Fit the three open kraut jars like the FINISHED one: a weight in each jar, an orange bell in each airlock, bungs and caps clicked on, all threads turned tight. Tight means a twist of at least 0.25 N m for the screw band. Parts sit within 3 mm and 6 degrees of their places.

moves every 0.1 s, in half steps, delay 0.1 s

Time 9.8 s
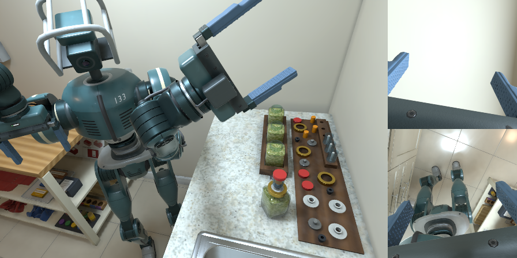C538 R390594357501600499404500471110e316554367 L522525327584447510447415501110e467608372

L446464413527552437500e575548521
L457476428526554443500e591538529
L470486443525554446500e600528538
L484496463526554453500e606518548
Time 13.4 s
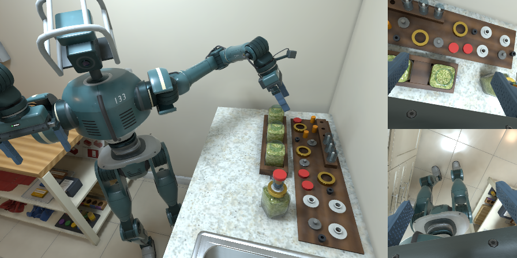C538 R390594357501600500404500471110e316554367 L569616426548585478473491404110e517598501

L512502570508472494500e476500524
L506502561508474494500e479498519
L504502551507478495500e483502517
L503502542505482497500e486500512
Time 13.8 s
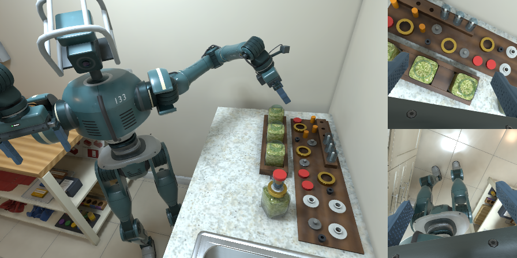C538 R390594357501600500404500471110e316554367 L571616440555583494493498400110e512598506

L504500534503486498500e490502510
L502500523502490499500
L500500514502494499500
hold
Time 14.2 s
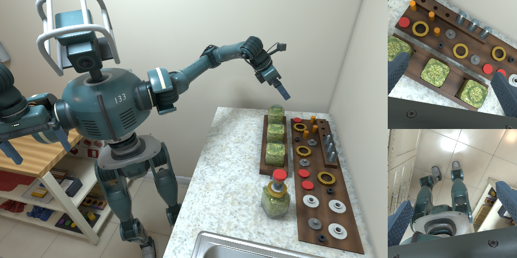C538 R390594357501600499404500471110e316554367 L571616446556583501503499400110e509598508

hold
L504490499501500502460
L513488501502502503460
L527514501501502504460
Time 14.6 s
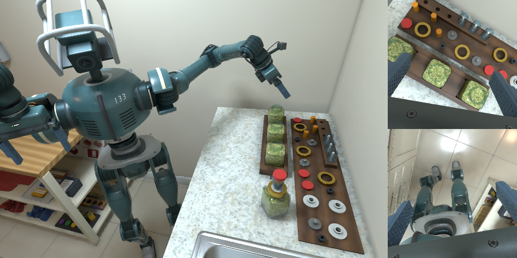C538 R390594357501600500404500471110e316554367 L572615447556583502503500400100e509598508

L540548499502502506460
L553574499500502507460
L560586499500502510462e517512486
L562590501500502510500e522512480
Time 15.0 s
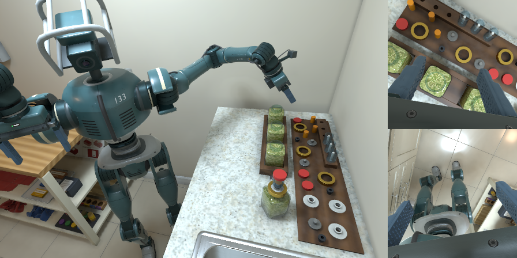C538 R390594357501600500404500471110e316554367 L581626447551586502502501400064e512598506

L562592498500502510500e526510474
L560592499500502510500e526510474
L560592499500504510500e532508465
L562592498500504507500e532510463
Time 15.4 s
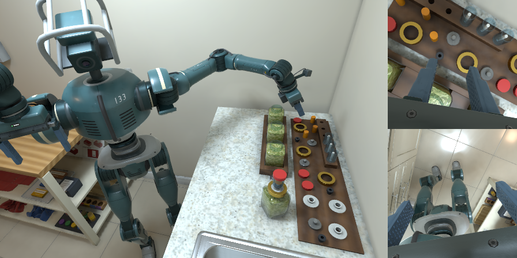C538 R390594357501600499404500471110e316554367 L593643447545589501501501400040e517600501

L562592498500502507500e537512452
L562588498500502510500e538512446
L556586500500502510500e538514442
L546568500499502506500
